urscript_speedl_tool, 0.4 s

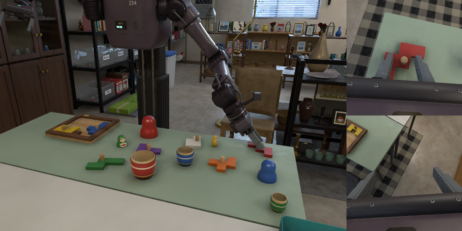R -744 55 1301, -3 73 -68, -95 -23 -20, 110. L 302 414 820, 63 77 -13, -20 0 -98, 42. Base. Camera 446, 0 36 93, 100 0 0

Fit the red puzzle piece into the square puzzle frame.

speedl(in_tool([0.000, 0.000, 0.000, 0.00, 0.00, 0.00]), a=5) # right
rq_move(0) # right
speedl(in_tool([-0.002, 0.000, 0.004, 0.02, 0.00, 0.01]), a=5) # left
rq_move(251) # left
set_base([0.000, 0.000, 0.000])
